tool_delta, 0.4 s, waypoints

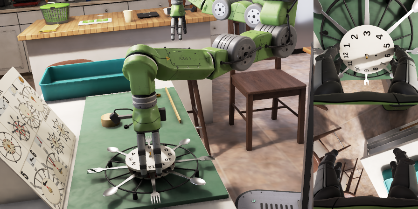R 83 377 1883, 0 100 0, -23 0 -97, 126, tips 18 -74 147, 18 74 147, -18 74 147, -18 -74 147. L -56 486 854, 0 100 0, -5 0 100, 122, tips 19 72 147, 18 -66 147, -18 -66 147, -18 71 146. Base. Camera 1362, -3 37 93, 100 8 0

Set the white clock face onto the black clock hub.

R500500500500500500500i500500500m500500500r500500500 L500500509500500500485t500490503i500522504m500522503r500472505 B500500500
